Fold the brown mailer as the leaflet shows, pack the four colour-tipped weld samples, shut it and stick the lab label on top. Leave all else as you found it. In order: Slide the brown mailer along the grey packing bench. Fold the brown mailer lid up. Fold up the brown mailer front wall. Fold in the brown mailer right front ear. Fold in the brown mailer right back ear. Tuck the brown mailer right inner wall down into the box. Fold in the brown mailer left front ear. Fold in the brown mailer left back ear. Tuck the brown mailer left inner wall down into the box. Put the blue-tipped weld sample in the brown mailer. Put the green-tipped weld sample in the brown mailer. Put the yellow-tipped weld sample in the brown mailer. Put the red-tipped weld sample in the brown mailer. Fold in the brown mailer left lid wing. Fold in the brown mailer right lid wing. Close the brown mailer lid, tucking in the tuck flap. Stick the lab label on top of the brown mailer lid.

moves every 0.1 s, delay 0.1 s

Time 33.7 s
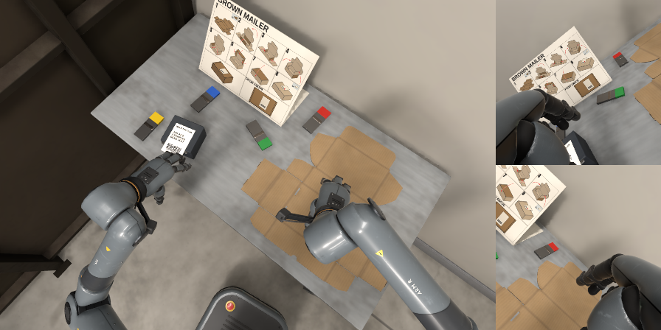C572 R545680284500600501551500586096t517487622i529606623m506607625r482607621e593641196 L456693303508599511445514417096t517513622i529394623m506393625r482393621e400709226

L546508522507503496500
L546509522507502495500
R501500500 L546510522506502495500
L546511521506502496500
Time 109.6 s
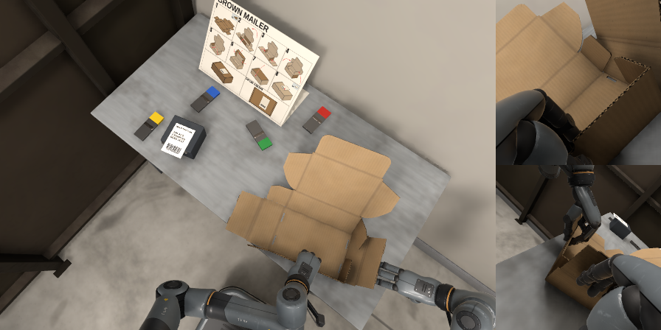C572 R607732232491599505412489547096t517487622i529606624m506603625r482607621e604707142 L547745245505600506446508416000t518463622i524449623m506452624r486458557e447731224

R491497523502494506500t500514502i499486501m500488500r501488500 L502509506499494501500
R491496522502495506500i499490500m500488500r501488500 L502509506499495501500
R485491517502497504500t500506500i499489500m500488500r501488500 L501508504499497501500
R480486513m500495500r501488500 Li499516492m500518489
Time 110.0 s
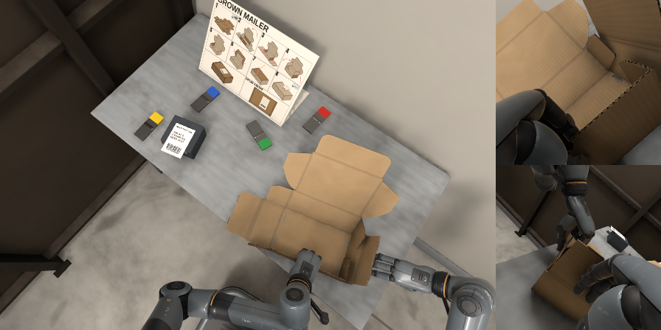C572 R602729240481598508410480539069t517502626i527588625m506588625r483591621e603707151 L548745247504600506452508413000t517463622i524450623m506452624r486458557e450732223

R479489510t500503498i500497500m500495500r500495500 L500508502500499500500
R481496509500500501500t500508499i500499500r500496500
R483501509t500499500i500499500m500499500
R484503509t500509500i499493499m500497499 L500509502
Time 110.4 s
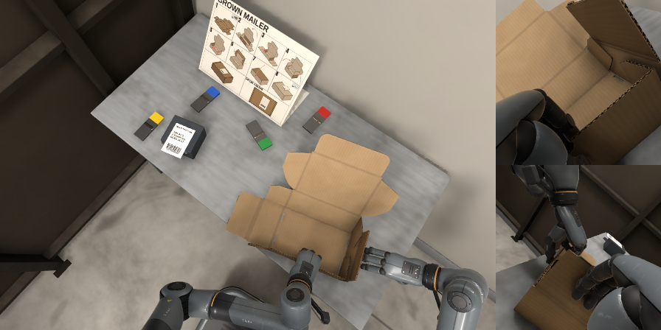C572 R593726244480598508410479539057t517508624i527582625m506580625r484582621e602708154 L548745247505600507453508412000t517463622i524450623m506451624r486458557e450732223

R484505508500500501500t501523498i499486498m500494499
R484507508t502537493i498480496m500491498
R485510508501500501500t500497500i501506501m500505501
R486512507m500510502
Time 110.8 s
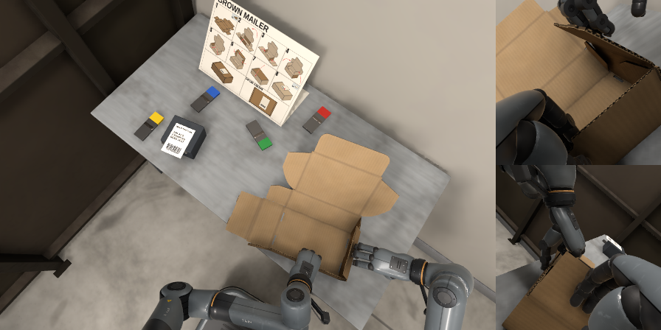C572 R586727247479597509411478539019t518534621i525565622m506572623r484581621e600710155 L548745247505600507453508412000t517463622i524450623m506451624r486458557e449732223

R487514507500500501500m500512502
R489514507i501507500m500509501
R493511504i501507500
R497506503i501506500m500506501
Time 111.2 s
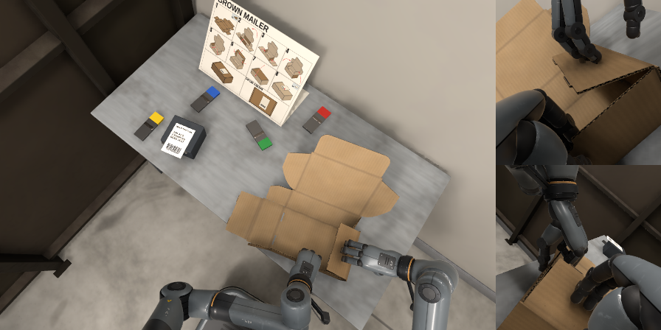C572 R581732250478597510411476539050t517513624i526578625m506581624r484581621e598712155 L548745247505600507453508412000t517463622i524450623m506451624r486458557e449732223

Ri501506500
Rm500504501
L499508502t503475489i499513494m500514491
Rm500503501 L500507502t501491497i500504498m500505497
